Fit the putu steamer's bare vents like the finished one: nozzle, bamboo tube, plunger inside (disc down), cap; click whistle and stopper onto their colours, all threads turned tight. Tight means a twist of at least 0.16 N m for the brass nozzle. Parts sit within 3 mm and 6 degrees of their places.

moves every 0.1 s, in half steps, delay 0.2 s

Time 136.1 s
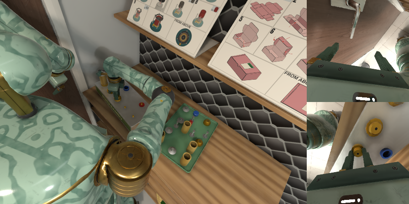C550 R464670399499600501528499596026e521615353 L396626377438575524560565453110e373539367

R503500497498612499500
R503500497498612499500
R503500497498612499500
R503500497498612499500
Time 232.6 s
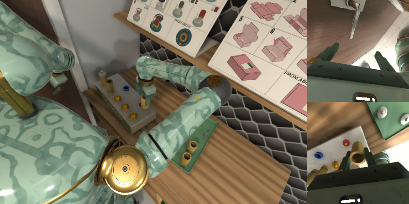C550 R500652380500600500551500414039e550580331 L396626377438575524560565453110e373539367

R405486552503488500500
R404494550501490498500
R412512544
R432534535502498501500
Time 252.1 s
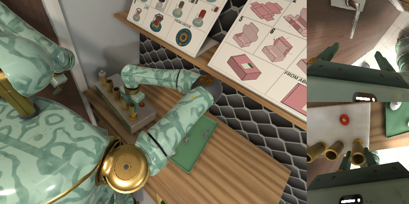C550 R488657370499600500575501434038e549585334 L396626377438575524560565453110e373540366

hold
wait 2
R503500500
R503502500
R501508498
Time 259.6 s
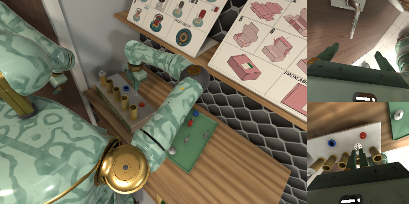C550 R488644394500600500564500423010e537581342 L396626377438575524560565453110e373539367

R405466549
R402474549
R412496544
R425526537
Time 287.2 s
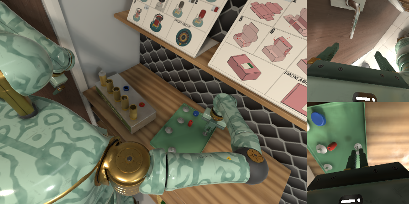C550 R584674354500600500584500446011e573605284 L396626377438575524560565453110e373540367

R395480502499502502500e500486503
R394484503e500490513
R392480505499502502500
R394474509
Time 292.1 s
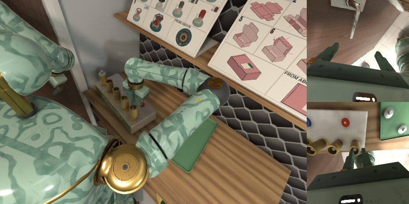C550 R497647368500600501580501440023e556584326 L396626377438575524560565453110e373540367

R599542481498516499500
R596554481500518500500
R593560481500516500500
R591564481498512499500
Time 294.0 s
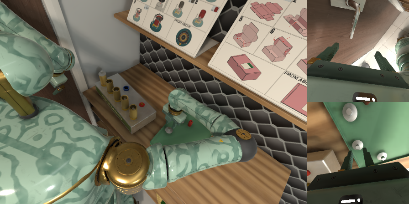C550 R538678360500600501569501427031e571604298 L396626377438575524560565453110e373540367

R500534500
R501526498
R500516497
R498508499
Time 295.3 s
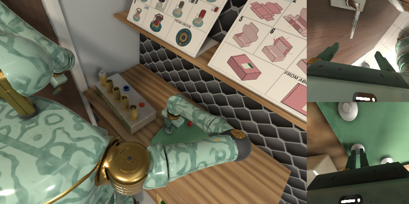C550 R538687361500600500569501427013e570608300 L396626377438575524560565453110e373540367

R484444510
R461430525
R443430538498502499500
R428436547
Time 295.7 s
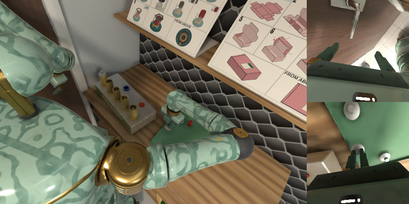C550 R534676363500600501569501427013e570603302 L396626377438575524560565453110e373540367

R421444552500502500500
R420452550
R418454552502502501500
R417456553
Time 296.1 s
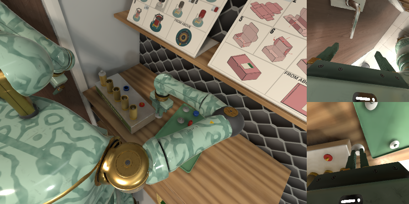C550 R520665372500600500568500426013e565598315 L396626377438575524560565453110e373540367

R417456553500502500500
R418456552
R417456551502502501500
R415456552502502501500
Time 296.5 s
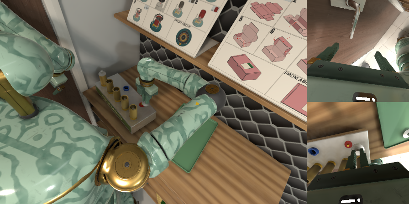C550 R502656384500600499567499426013e553591331 L396626377438575524560565453110e373540367

R415458552
R415458549503502500500
R415462549
R412464550502502501500
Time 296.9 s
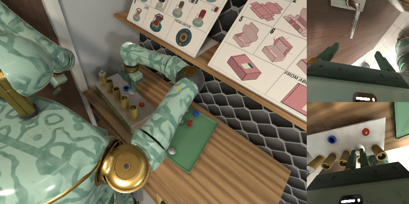C550 R483647395500600499566500425013e537585344 L396626377438575524560565453110e373540367

R411472551
R409480554
R416502548
R431530536
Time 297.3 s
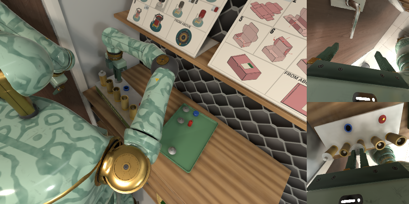C550 R462639407499600499565500424013e511582355 L396626377438575524560565453110e373540367

R457542524
R483536512
R499522504
R501510498
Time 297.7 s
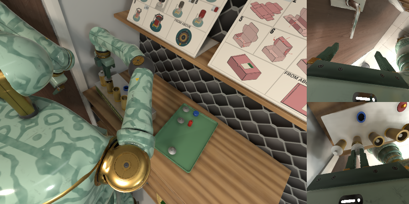C550 R451646413499600500565500424013e498588358 L396626377438575524560565453110e373540367

R501502498
hold
hold
hold
hold
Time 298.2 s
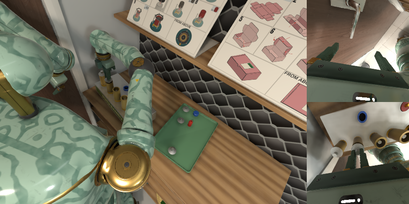C550 R451648413499600500565501424013e498589358 L396626377438575524560565453110e373540367

hold
R503500500
R506502499
R504508498
R501514498
R500516500
R498512499
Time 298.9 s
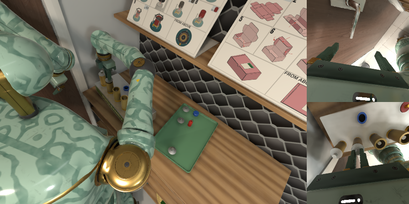C550 R452648413499600500565501424013e499590358 L396626377438575524560565453110e373540367

R500506497
hold
hold
R500500500500500500500
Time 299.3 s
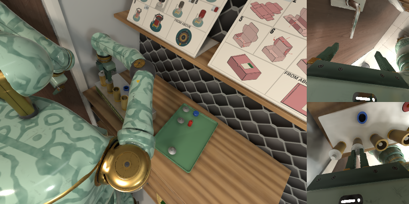C550 R452650413499600501565501424013e499591358 L396626377438575524560565453110e373540367

hold
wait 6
R500498500500500500518
hold
hold
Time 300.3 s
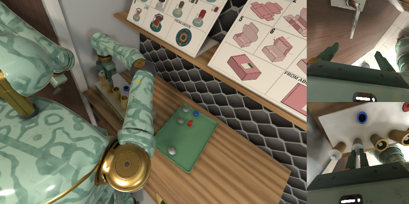C550 R452650413499600500565501424013e499591358 L396626377438575524560565453110e373540367

R503486497
R505466497
R530456489
R564462475498498499500
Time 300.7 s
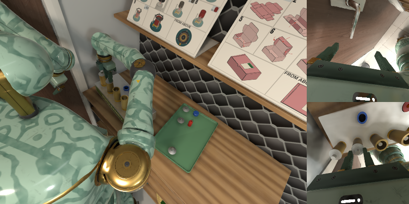C550 R453648413499600501565501424031e500589358 L396626377438575524560565453110e373540367

R589484465498494499500
R598508459500492500500
R600530458500490500500
R598542457497490500500
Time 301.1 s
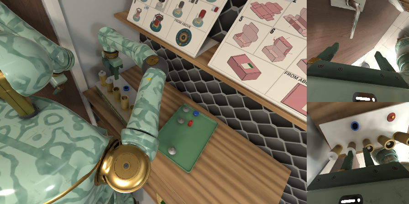C550 R467643408500600501567501426031e518585353 L396626377438575524560565453110e373540367

R595546457497490500500
R592548457498490499500
R591550459498492499500
R591550459498492499500
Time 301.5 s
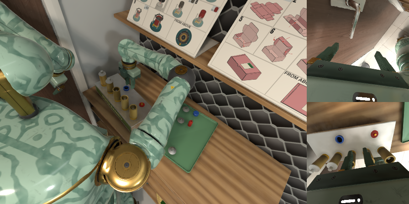C550 R485650400499600501572501430031e534588347 L396626377438575524560565453110e373540367

R593544460500490500500
R596540460500490500500
R599534462498490499500
R599524465498492499500
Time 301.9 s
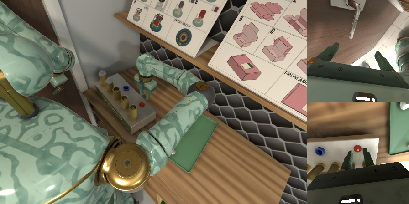C550 R508662391499600501577501436031e554597332 L396626377438575524560565453110e373540367

R602514468500492500500
R608508470500490500500
R608506473498492499500
R606508476498494499500
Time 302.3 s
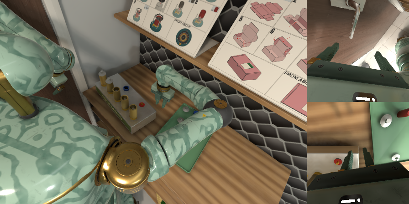C550 R530667383499600501581501441031e564601317 L396626377438575524560565453110e373540367

R593520478
R576538483
R550542490
R519536495
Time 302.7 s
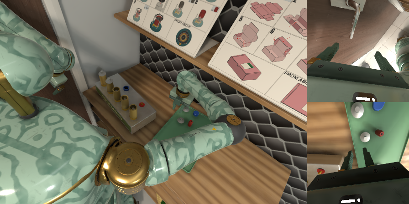C550 R549669379499600500583501445031e567603309 L396626377438575524560565453110e373540367

R504522498
hold
hold
hold
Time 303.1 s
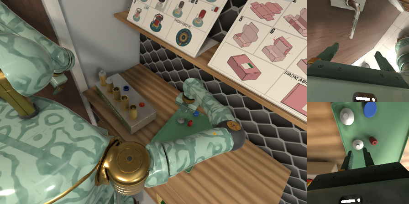C550 R556677377500600500583500444031e568607308 L396626377438575524560565453110e373540367

hold
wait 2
R500516500
R500532500
R500540500
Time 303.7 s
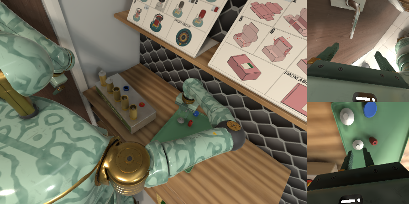C550 R556677377500600500583500444031e568607308 L396626377438575524560565453110e373540367

R501536498
R501528498
R500518500
R500508500
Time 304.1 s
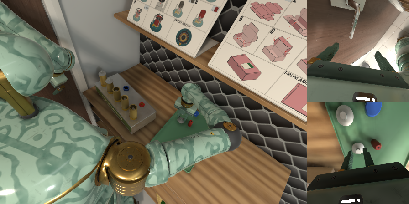C550 R556686377500600500583500444031e567611309 L396626377438575524560565453110e373540367

hold
hold
R498498499
R498498499500500500470
hold
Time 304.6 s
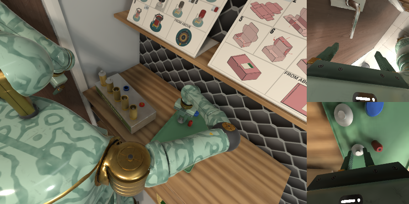C550 R556687378500600500583500444031e567612309 L396626377438575524560565453110e373540367

hold
hold
R500496500
R497476500
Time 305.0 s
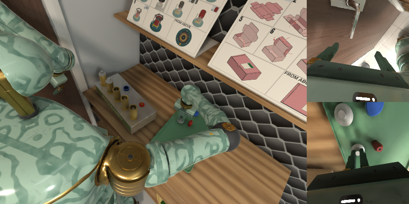C550 R556687378500600500583500444012e567612309 L396626377438575524560565453110e373540367

R489452501
R461436504500502500500
R431432505500504500500
R410440506500504500500
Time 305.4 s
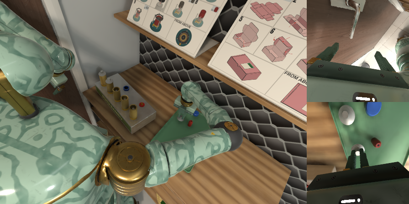C550 R555681378500600500583500444013e567609308 L396626377438575524560565453110e373540367

R400452508499506502500
R396458510499506502500
R396460513500506500500
R398456517500508500500
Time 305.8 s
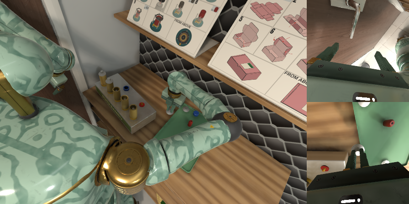C550 R532667380500600500580500441013e564602316 L396626377438575524560565453110e373540367

R400452521500508500500
R403450523500506500500
R404448525500506503500
R407446527500506503500
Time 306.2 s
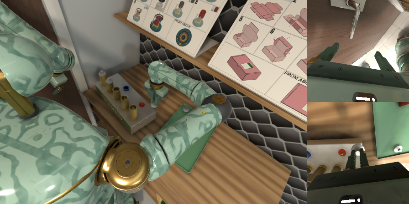C550 R513659383501600500577500437013e558597325 L396626377438575524560565453110e373540367

R409444529500506500500
R405446530500508500500
R404450532502508501500
R404460532
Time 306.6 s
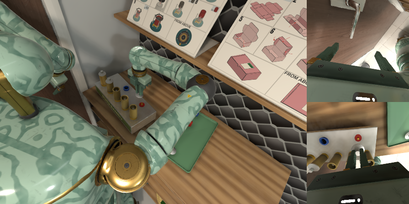C550 R490646390500600499574500432013e542585341 L396626377438575524560565453110e373540367

R404474532502502501500
R412502528
R428530521
R460538511
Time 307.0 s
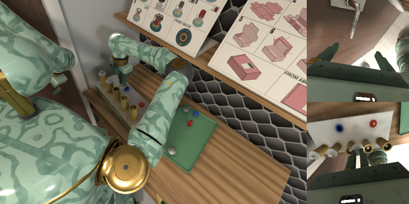C550 R471640396500600500572500431013e528581348 L396626377438575524560565453110e373540367

R486532504
R500518500
hold
hold
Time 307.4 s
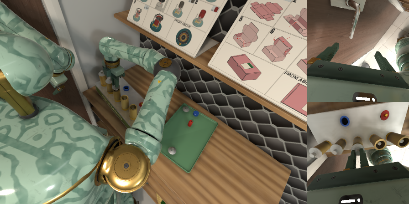C550 R464647399499600500572500430013e520585353 L396626377438575524560565453110e373540367

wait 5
R503500500
R503508500
R501514498
R498516499
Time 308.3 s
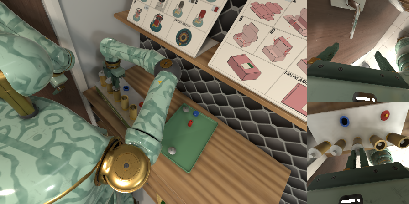C550 R464648399499600500572501431013e520586353 L396626377438575524560565453110e373540367

R498514499
R500516500
hold
R502514501500500500500
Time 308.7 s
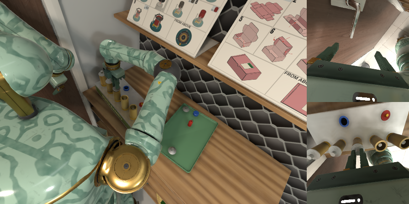C550 R464649399500600500572501431013e520586353 L396626376438575524560565453110e373540367

hold
hold
R498498499500500500500
hold
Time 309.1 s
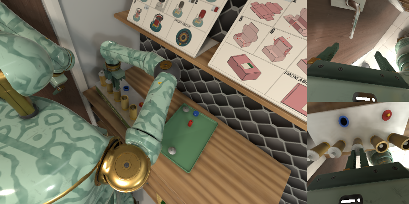C550 R464651399499600500572501431013e520587353 L396626377438575524560565453110e373540367

R500498500
hold
R501498498500500500518
hold
R498500499
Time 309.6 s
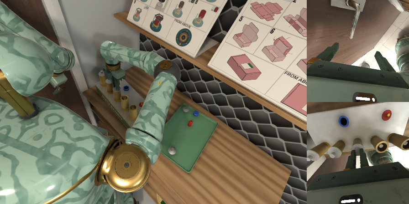C550 R464651399499600500572501431013e520587353 L396626377438575524560565453110e373540367

R498500499
R498498499
R501482498
R507464498
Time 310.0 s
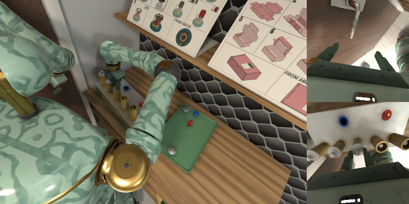C550 R464651399499600500572500431031e520587353 L396626377438575524560565453110e373540367

R535462492
R567476485
R585504482
R591530481
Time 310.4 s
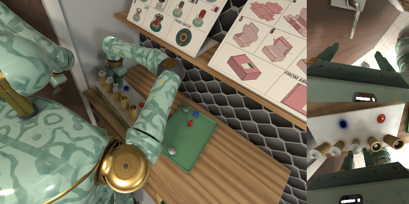C550 R472644397499600500572501431031e526583350 L396626377438575524560565453110e373540367

R591546481498498499500
R588552482498496499500
R585556482500496500500
R583558481500496500500
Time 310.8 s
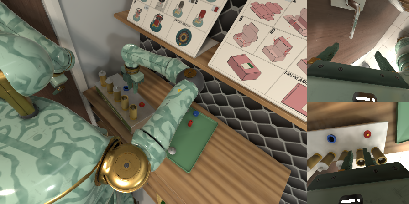C550 R489651394499600500573500431031e538587344 L396626377438575524560565453110e373540367

R584558483
R583558488501496498500
R586552496501496498500
R591542503500496500500
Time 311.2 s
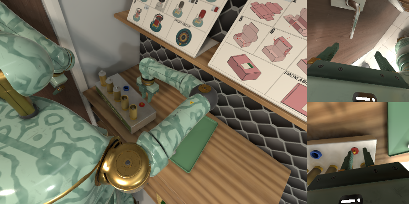C550 R509666390499600500575501434031e552598333 L396626377438575524560565453110e373540367

R596530509500496500500
R601520513
R602516514498496499500
R601512516
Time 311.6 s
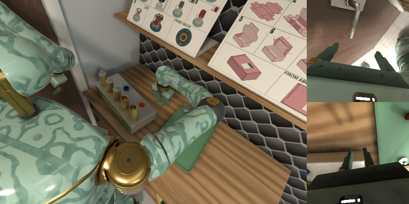C550 R528673392499600500577501436031e557603328 L396626377438575524560565453110e373540367

R601510519501498498500
R600510517501498498500
R594508515
R582506513
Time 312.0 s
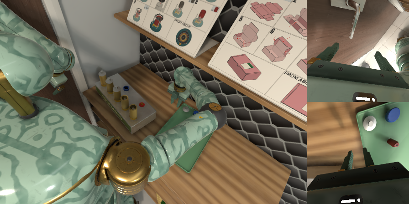C550 R550676395499600500578500437031e559607325 L396626377438575524560565453110e373540367

R558504512
R535502508
R515498504
R504498501
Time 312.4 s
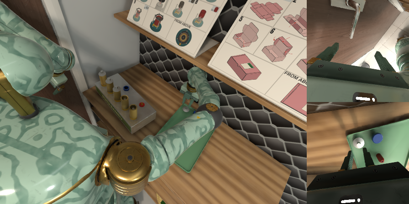C550 R566677398499600499578500438031e557610327 L396626377438575524560565453110e373540367

hold
hold
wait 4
R499514502
R500532503
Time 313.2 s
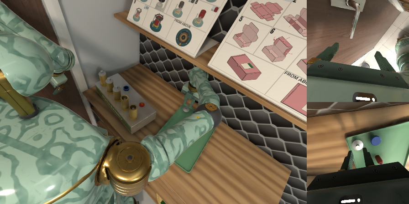C550 R567677398500600500578500438031e557610327 L396626377438575524560565453110e373540367

R502540501
R500536500
R498526499
R498518499
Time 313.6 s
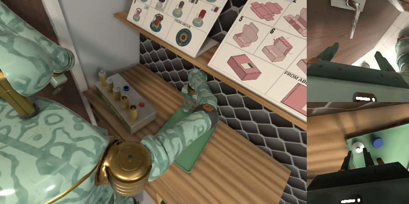C550 R567683399500600500578500437031e555613329 L396626377438575524560565453110e373540367

R501508498
hold
hold
hold
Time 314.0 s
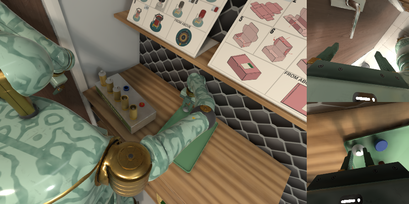C550 R567687399500600500578500438031e554615329 L396626377438575524560565453110e373540367

R500498500500500500470
hold
hold
R498500499
R497486497
